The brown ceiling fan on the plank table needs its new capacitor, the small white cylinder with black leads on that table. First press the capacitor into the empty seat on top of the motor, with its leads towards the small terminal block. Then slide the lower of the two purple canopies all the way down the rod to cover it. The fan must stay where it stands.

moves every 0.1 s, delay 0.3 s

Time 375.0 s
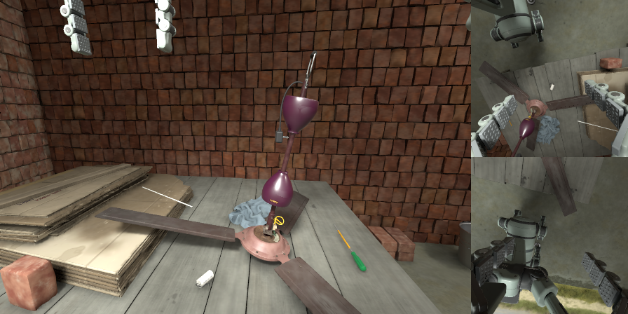C513 R562487295500600500599500487116e598466229 L458482336500600500401500513116e425461269

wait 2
L501503503
L503506507500499501500
L504510512500498502500e502505513
L506514517500497503500e501507519
L507518521500497503500e503509522
L509522524500496503500e504511525
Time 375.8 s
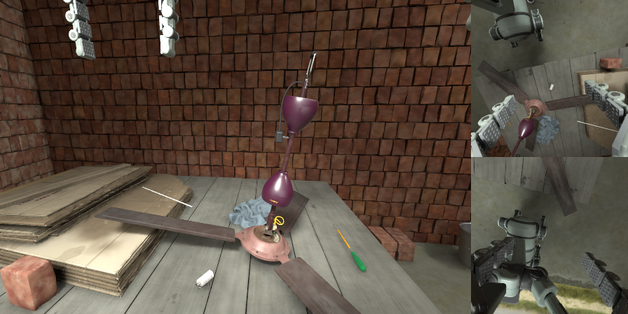C513 R562487295500600500599500487116e599466229 L459484338499600500401499512116e425461270

L511526528501495503500e504514528
L512530531501495503500e504517531
L513534532502495503500e504521533
L515538534502494502500e504525534
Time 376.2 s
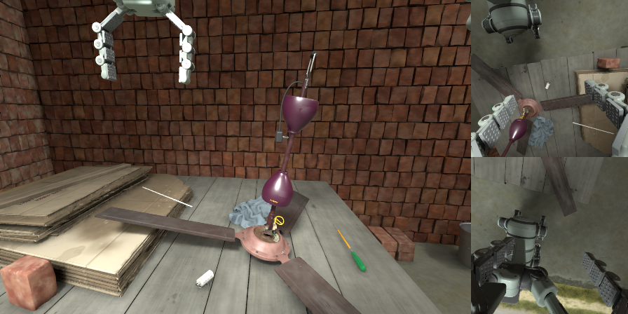C513 R562487295500600500599500487116e598466229 L463493348494600500400494506116e427466279

L515541535502493501500e504528535
L515545536503492501500e504532535
L515549535503491500500e503536534
L515551533503490499500e502539533
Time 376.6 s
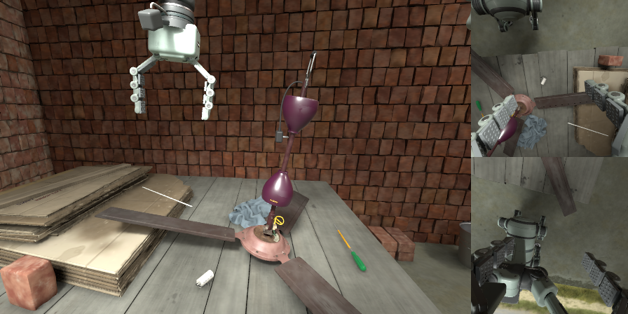C513 R562487295500600500599500487116e598466229 L469508362490599501401490497116e429475294

L514553532503489498500e502542531
L512555531503488497500e501545527
L510557529502487496500e501547524
L507557526502486496500e500548521
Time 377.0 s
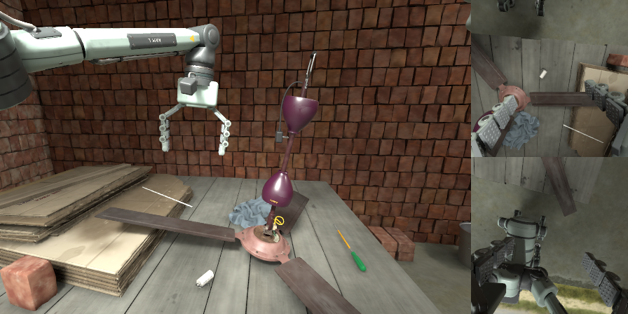C513 R562487295500600500599500487116e598466229 L476530377489599502402490482116e432491309

L505557523502486496500e499548517
L502558520501486496500e499547514
L500557517501485497500e498546510
L497554514501485497500e498544508
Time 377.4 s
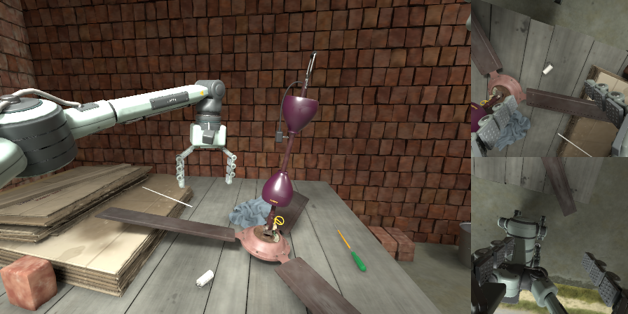C513 R562487295500600500599500487116e599466229 L480555389494600503408496462116e433511321

L495552511500485498500e498542503
Re498501501 L493548508500486498500e497538502
L493544505500487498500e497535501
L492539504500489499500e497529499
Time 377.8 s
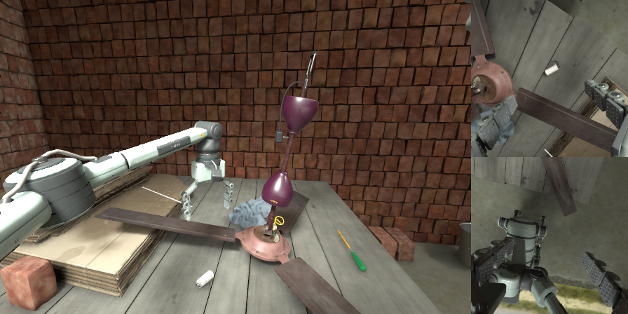C513 R562488295500600500599500487116e598466229 L479580396498600502419500442116e433531325

L493535502500491500500e498526498
L494528501499492500500e499520497
L494521500499493500500e499516497
L496514500500496500500
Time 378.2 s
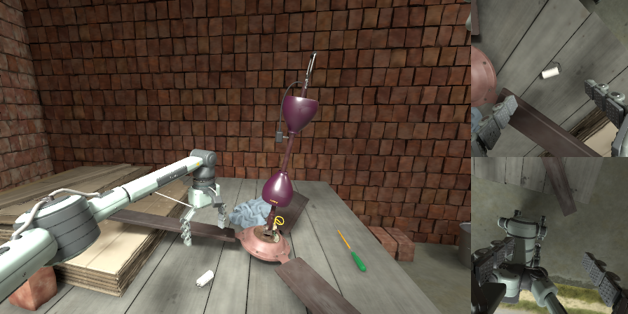C513 R562487295500600500599500487116e598466229 L476597399500600501430501429116e433547326

L498508500500498500500
hold
hold
L501507500500500500466
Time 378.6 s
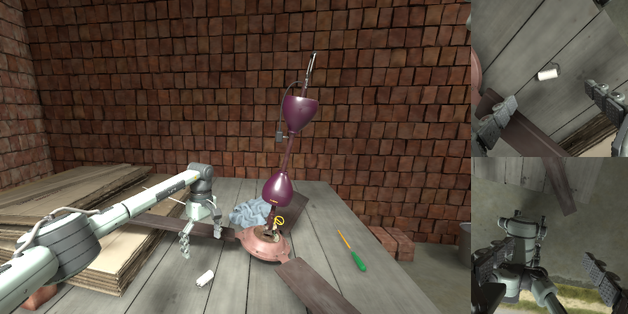C513 R562487295500600500599500487116e598466229 L474607399500600500438500422116e432554325

L501516500
L500528500
L500535500500501500500
L501530500
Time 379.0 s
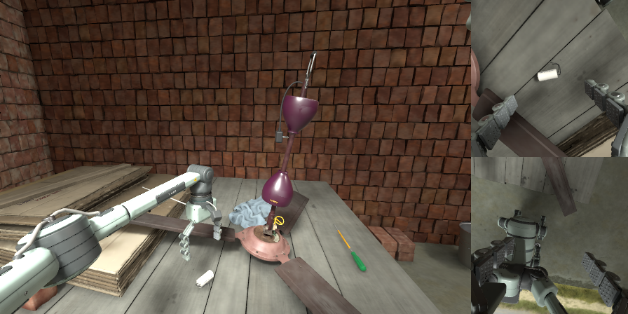C513 R562487295500600500599500487116e598466229 L474608399500600500438500421116e432555325

L501520501
L500509500
L500503500
hold
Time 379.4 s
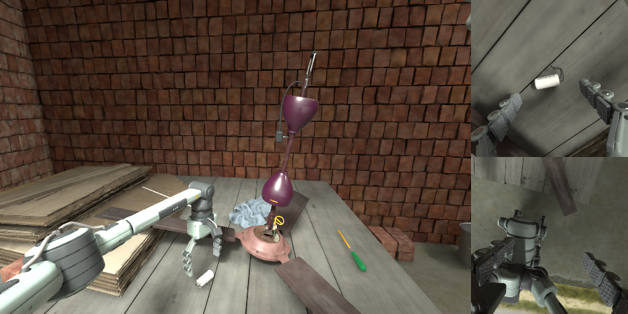C514 R562487295500600500599500487116e598466229 L474622399500600499437500422097e434560324

hold
L500505500
L500512500
L500519500
L500521500
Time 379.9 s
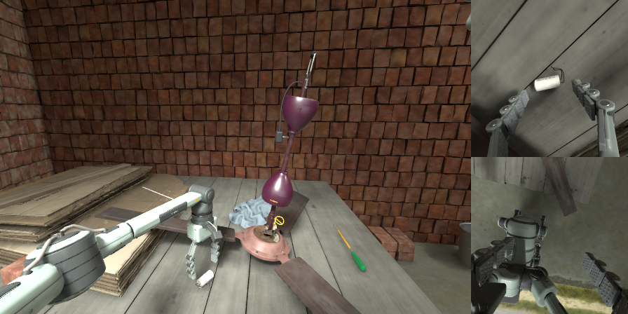C513 R562487295500600500599500487116e598466229 L474624399500600500438500422082e434561324

L500519500
L500514501
L500508500
hold
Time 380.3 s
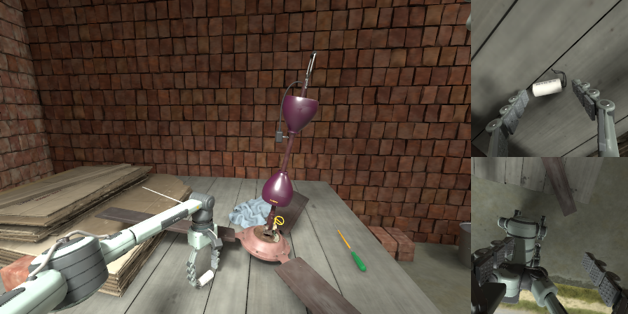C513 R562487295500600500599500487116e598466229 L474631399500600499438500422082e436564323

hold
L500499500500500500460
L500500500500500500460
L500500500500500500460
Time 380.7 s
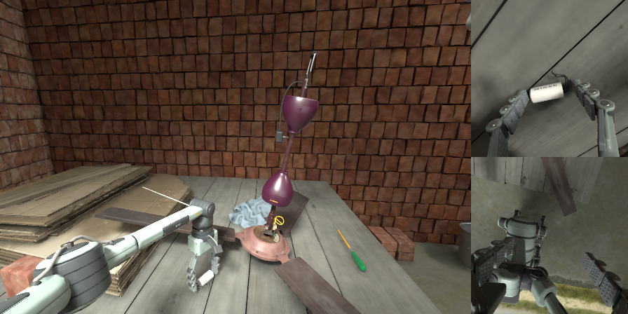C513 R562487295500600500599500487116e598466229 L474635399500600500438500422082e437565323

hold
L500500500500500500460
L500500500500500500460
L500500500500500500490
L500500500500500500490
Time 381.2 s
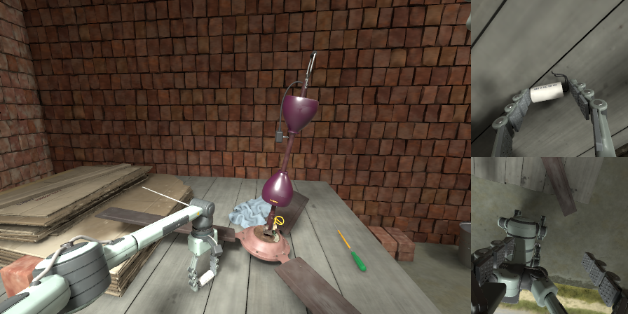C513 R562487295500600500599500487116e598466229 L474635399500600500437500422066e437565323

L500500500500500500490
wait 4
L501492500500499500500
L503485499500497500500
L510485496500493500500
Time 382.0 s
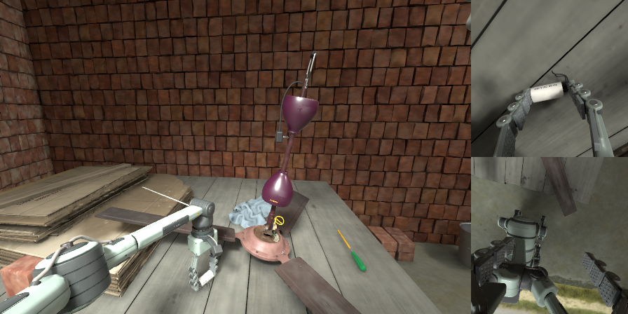C513 R562487295500600500599500487116e598466229 L474635399500600500438500422064e437565323

L518489493500487500500
L523494491500484500500
L524497490500483500500
L524500489500483500500
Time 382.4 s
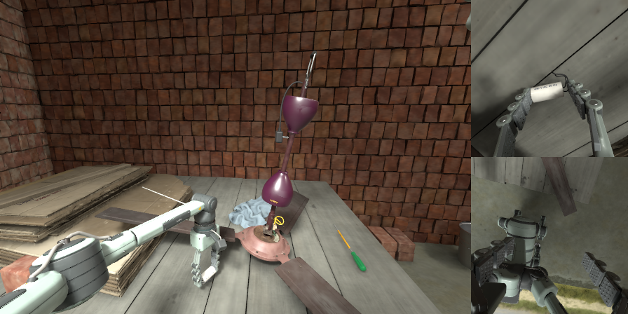C513 R562487295500600500599500487116e598466229 L477630398500600500444500417064e436564323

L523500490500483500500
L523500490500483499500
L524500490500482499500
L524501490500482500500e514507499
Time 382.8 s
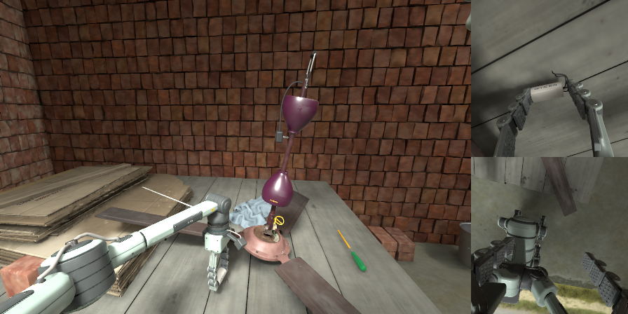C513 R562487295500600500599500487116e598466229 L488629393500600500468500405064e439565323

L524501490499483500500
L523501490500484500500
L521503491500485500500
L513510495500490500500
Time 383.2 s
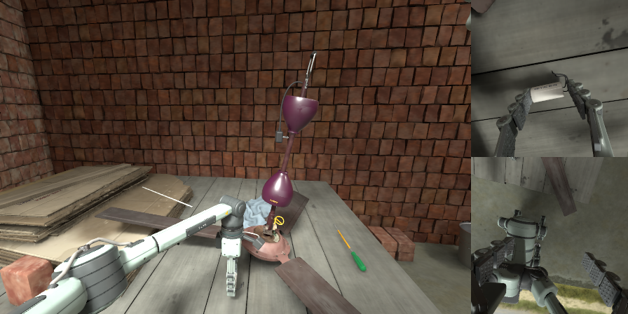C513 R562487295500600500599500487116e598466229 L498629389500600500495500400064e443567323

L505516498
L500514500
L500507500
L500502500
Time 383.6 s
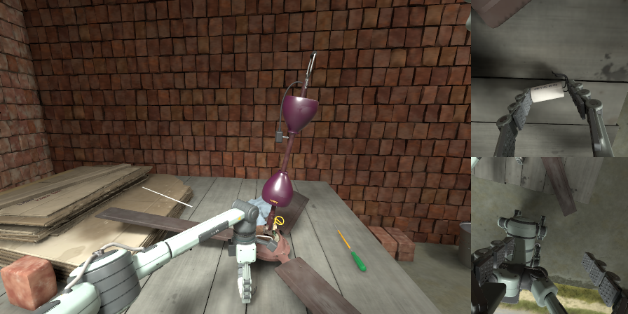C513 R562487295500600500599500487116e598466229 L505632386500600500513500401064e449569322

L500501500
hold
hold
L500500500500500500518
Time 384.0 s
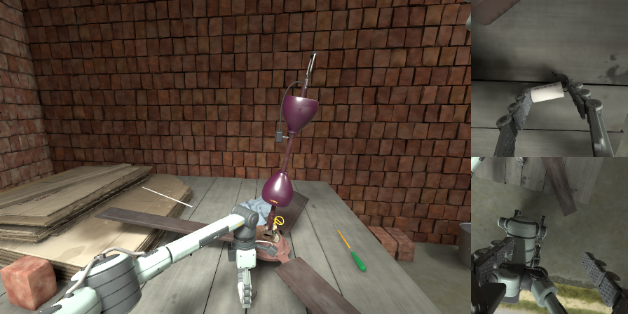C513 R562487295500600500599500487116e598466229 L505635386500600500513500401064e449570322

hold
hold
hold
hold
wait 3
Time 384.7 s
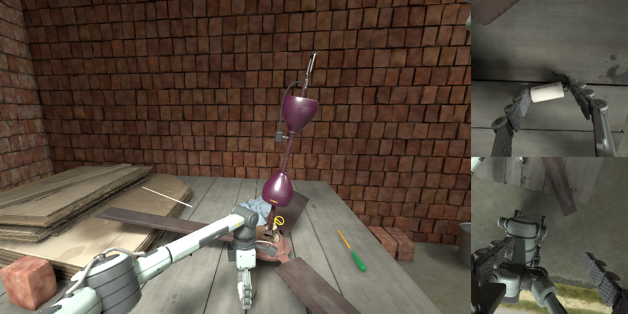C513 R562487295500600500599500487116e598466229 L505635386500600500513500401079e449570322

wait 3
L499500500500500497500
L498499500501500493500
L495498499502500489500
L494497499502500485500
L493496499502500482500
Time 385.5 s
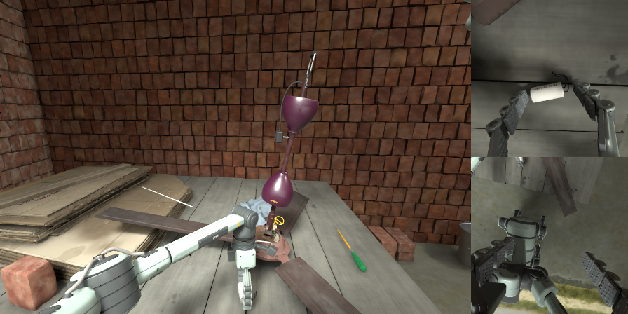C513 R562487295500600500599500487116e598466229 L505635386502600500513500401083e448571322

L492496499502500481503
L492497499502500482500
L493497499502500482500
L493496499502500481500
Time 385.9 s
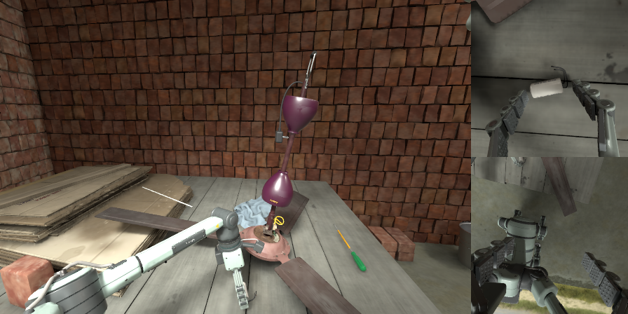C513 R562487295500600500599500487116e598466229 L503634385523597503513500401083e434576319

L492496499502500481500
L493496499502500482500
L493496499502500482500
L493496499502500482500
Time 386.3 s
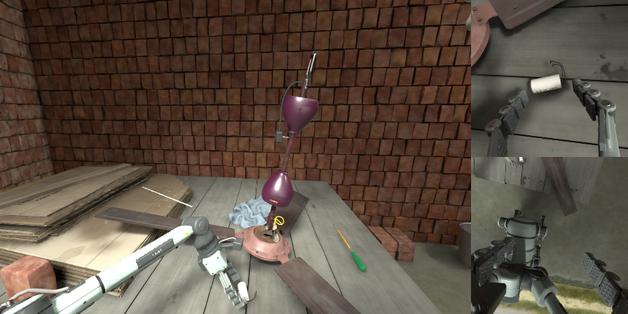C513 R562487295500600500599500487116e598466229 L500632385546589506513500401084e420583312

L493496499502500483500
L495497499502500487500
L496498500501500492500
L498499500500500496500
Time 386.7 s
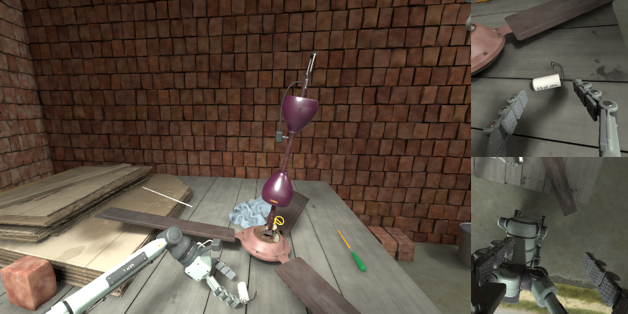C513 R562487295500600500599500487116e598466229 L496630385571570509513500401086e412590304

hold
hold
L505504500
L510507501
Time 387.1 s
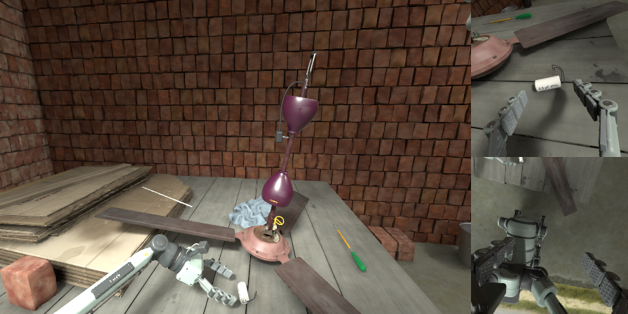C513 R562487295500600500599500487116e598466229 L495629384580559511513500401086e410593300

L514511502
L516512502
L515511502
L512508502
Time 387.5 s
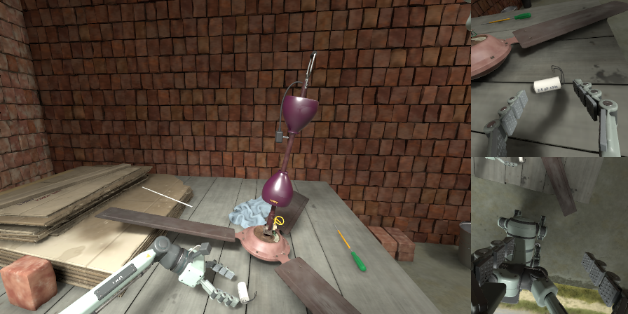C513 R562487295500600500599500487116e598466229 L497631385580559510513500401086e412594301

L506505501
hold
hold
L500500500500500500460
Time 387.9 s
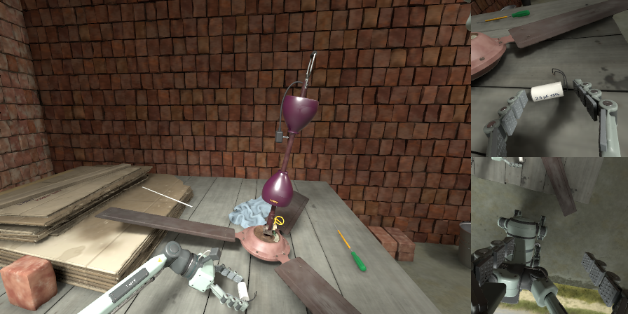C513 R562487295500600500599500487116e598466229 L503635385580559510513500401086e417595302

L500500500500500500460
L500499500500500500460
hold
L500500500500500500460
L500500500500500500460
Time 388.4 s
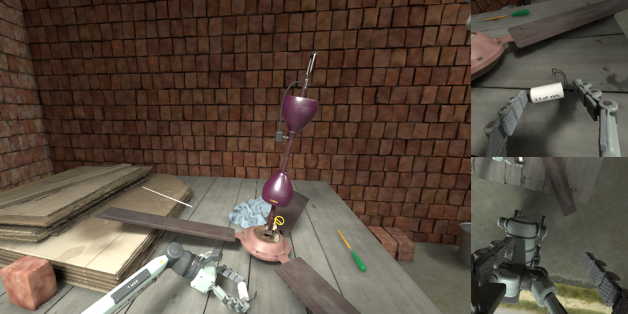C513 R562487295500600500599500487116e598466229 L503636385580559510513500401086e418595302

L500500500500500500490
L500501500500500500490
L500501500500500500490
hold
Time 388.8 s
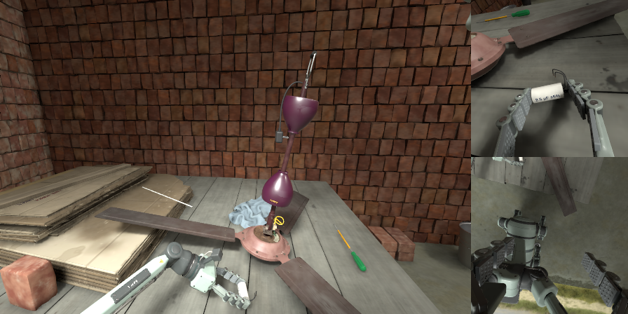C513 R562487295500600500599500487116e598466229 L503636385580559511513500401065e418595302

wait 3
L499492500
L499483500
L500470504501497500500e494494502
L502464508501493501500e493493503
L506468515501488503500
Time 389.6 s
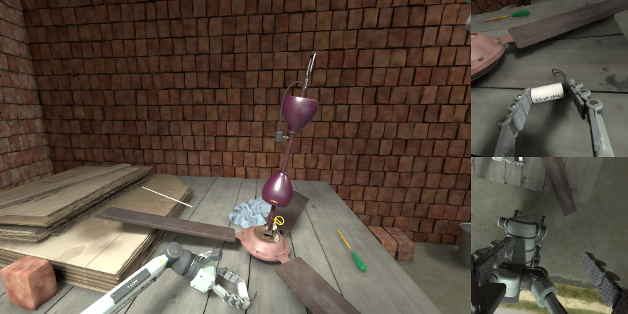C513 R562487295500600500599500487116e598466229 L503635385580559510513500401065e417595302

L511475520502485503500
L513479522503483503500
L512479522503482503500
L512479521502482503500
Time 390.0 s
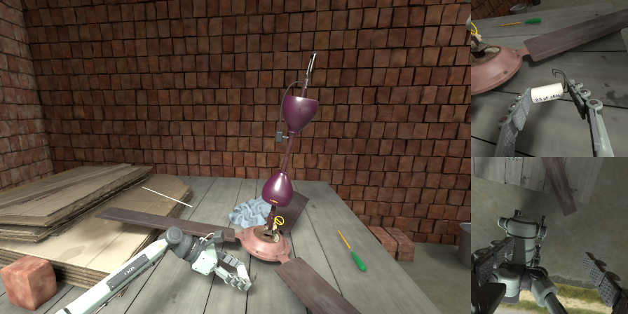C513 R562487295500600500599500487116e598466229 L504621389577561520524501403065e414591304

L512479521502483504500
L512480521503483504500
L512480522503482504500
L514480524502482503500
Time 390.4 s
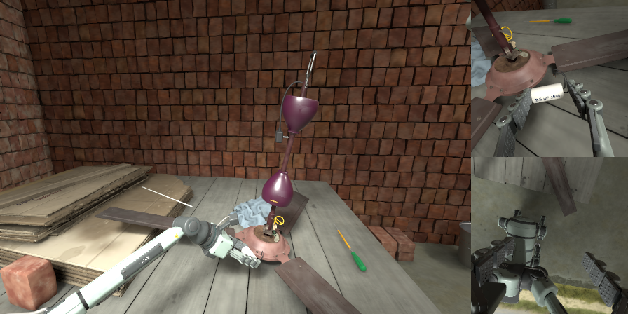C513 R562487295500600500599500487116e598466229 L510612399566563541548506413065e417587308

L516482527502483503500
L520490531502487503500
L523498533502491502500
L519503526
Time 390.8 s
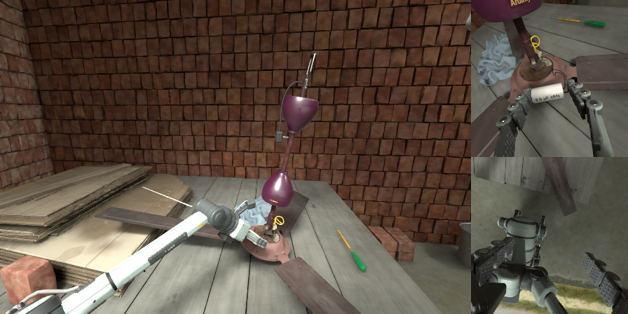C513 R562487295500600500599500487116e598466229 L515604407551565557566512426065e427582314

L513504517
L505503508
L501502502
hold
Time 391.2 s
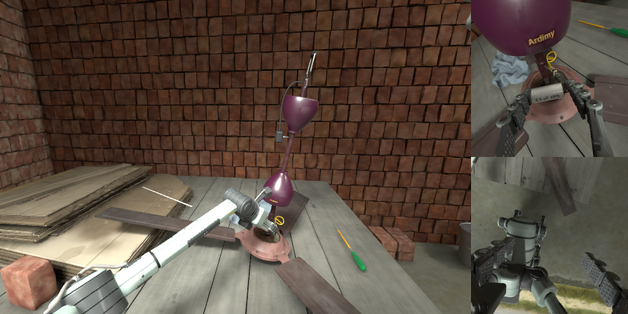C513 R562487295500600500599500487116e598466229 L524600422538565566578516439065e445576320

hold
hold
L503502505
L506503509
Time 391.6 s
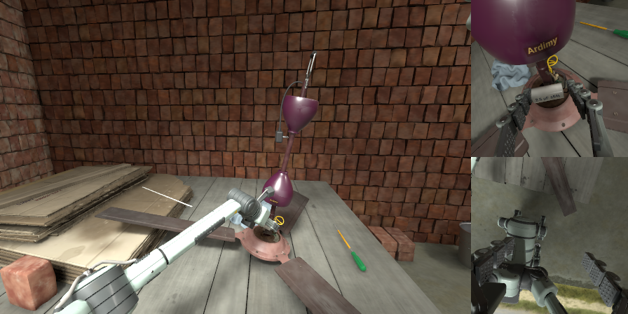C513 R562487295500600500599500487116e598466229 L526601424538565566578517439065e447575320

L507504509
L505505507
L502506504
L500505502
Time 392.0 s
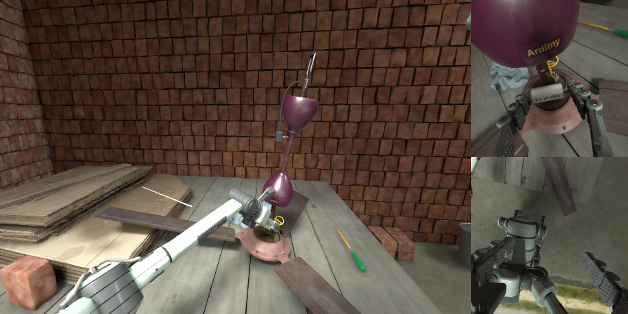C513 R562487295500600500599500487116e598466229 L527602426538565566578516439065e450573321

L499505501
L499504500
L500503500
L500502500
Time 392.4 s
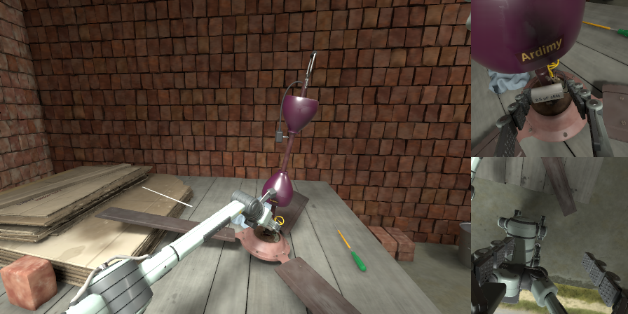C513 R562487295500600500599500487116e598466229 L528604428538565566578516439065e453572321

L499502500
hold
L499501500
L500502500
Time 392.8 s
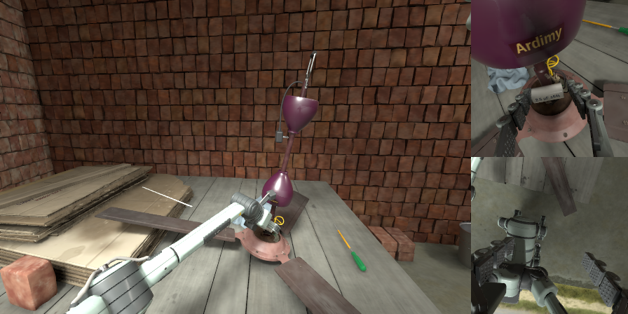C513 R562487295500600500599500487116e598466229 L528606428538565566578516439065e454573321

hold
L500501500
L499501499
hold
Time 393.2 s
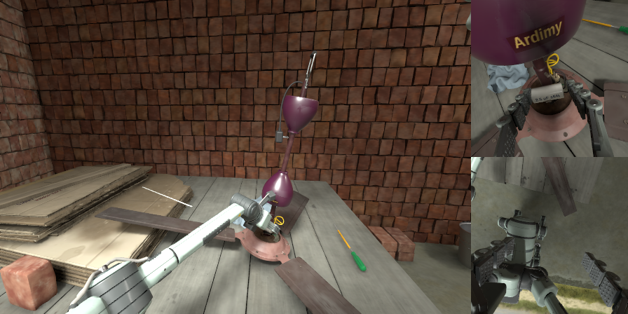C513 R562487295500600500599500487116e598466229 L528606428538565566578516439065e453573320

L499502500
L499502500
L499503500
hold
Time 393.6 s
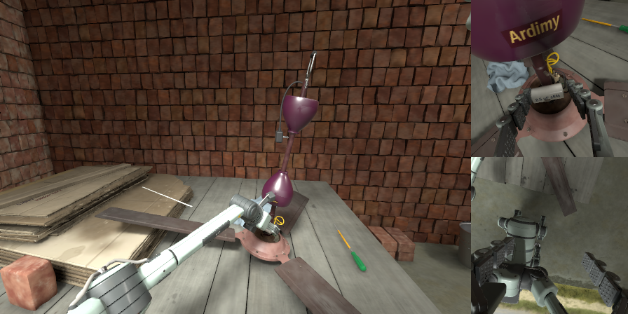C513 R562487295500600500599500487116e598466229 L528607428538565566578516439065e453574320

L501499499
L502495499
L502494499
hold
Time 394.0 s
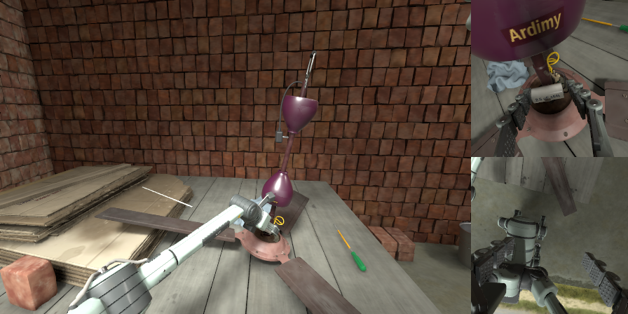C513 R562487295500600500599500487116e598466229 L528607428538565566578516439065e453574320

hold
L501496499501500500518
L500498499
hold
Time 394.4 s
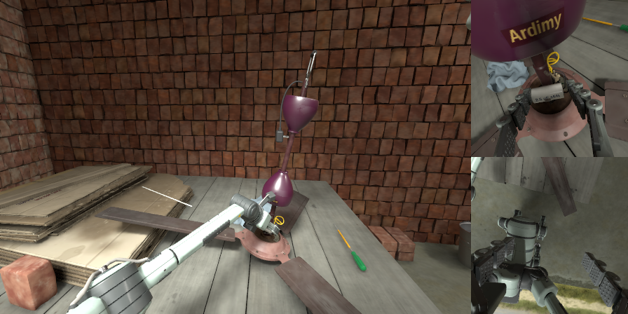C514 R562487295500600500599500487116e598466229 L528607428538565566578517439065e453573320

hold
L500498500500500500500
L499501499
L495499493
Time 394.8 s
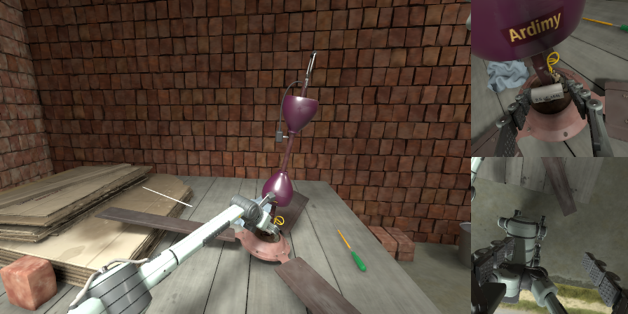C514 R562487295500600500599500487116e598466229 L528607428538565566578517439066e453574320

L490495487
L487487480501501499500
L488477477502501498500e470513493
L495463484504501496500
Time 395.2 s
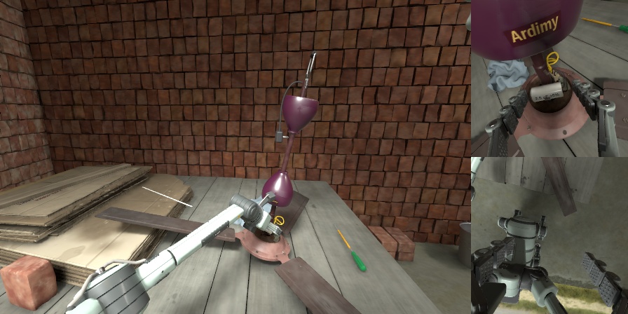C513 R562487295500600500599500487116e598466229 L527606427538565566578517440083e451575320

L505452493506501495500
L510447498507502495500
L511447499507502495500
L513449503507502494500
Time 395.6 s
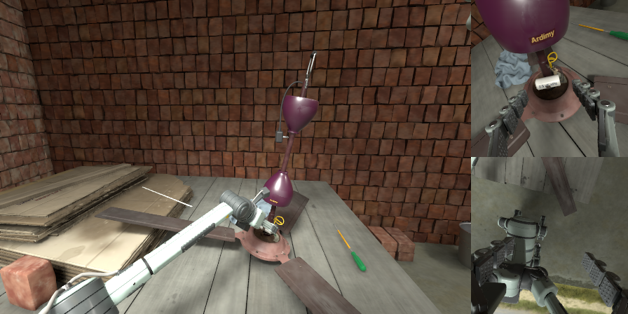C513 R562487295500600500599500487116e598466229 L523596419540561568578516439083e439579318

L516452507506501495500
L518461513505501496500
L520468518504501497475
L520475523503500498500
